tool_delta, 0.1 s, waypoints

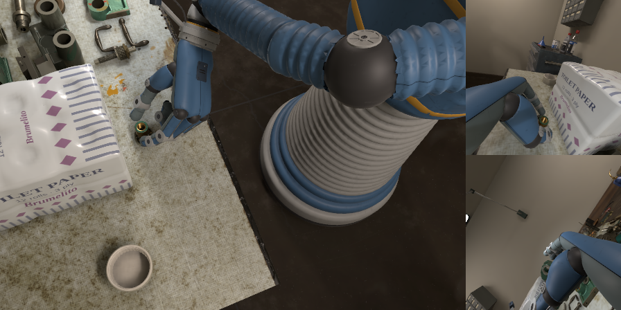R -80 683 867, -13 -15 -98, -97 -21 16, 154, tips 26 -17 196, 37 167 199, 7 168 200, -22 168 194. L -111 870 412, -65 70 -29, -41 0 91, 22, tips 27 -41 198, 28 -109 200, 11 -70 117, -18 -65 106. Camera 909, 10 92 37, 99 -11 0

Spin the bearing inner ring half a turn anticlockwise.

R500500500500500500500 L502496500458500542499t500500499i500502500m500500503r500500500
